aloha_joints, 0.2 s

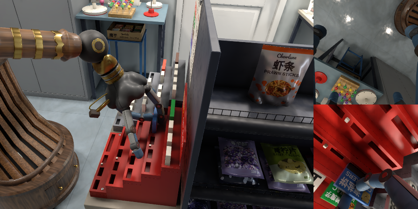R joints 42 85 -106 91 59 -51 -38, 869 -188 148, 51 12 -85, -19 98 2, 195, tips 0 -142 158, -13 1 157, 0 140 160, -32 0 185. L joints -9 100 80 117 -104 -94 -20, 426 613 404, 0 0 -100, 0 -100 0, 195, tips 0 110 179, 110 0 179, 0 -110 179, -110 0 179. Torso joints 381. Camera 1040 -727 665, -21 75 -62, 96 29 4
[-0.156, 1.751, 1.388, 2.044, -1.812, -1.649, -0.343, 1.00, 0.000, 0.110, 0.179, 0.110, 0.000, 0.179, 0.000, -0.110, 0.179, -0.110, 0.000, 0.179, 0.726, 1.477, -1.845, 1.597, 1.027, -0.893, -0.655, 1.00, 0.000, -0.142, 0.158, -0.013, 0.001, 0.157, 0.000, 0.140, 0.160, -0.032, 0.000, 0.185, 0.381]

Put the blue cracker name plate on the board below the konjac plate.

[-0.157, 1.750, 1.388, 2.043, -1.812, -1.650, -0.342, 1.00, 0.000, 0.110, 0.179, 0.110, 0.000, 0.179, 0.000, -0.110, 0.179, -0.110, 0.000, 0.179, 0.709, 1.481, -1.855, 1.596, 0.999, -0.916, -0.637, 1.00, 0.000, -0.142, 0.158, -0.014, 0.001, 0.156, 0.000, 0.140, 0.161, -0.027, -0.001, 0.183, 0.381]
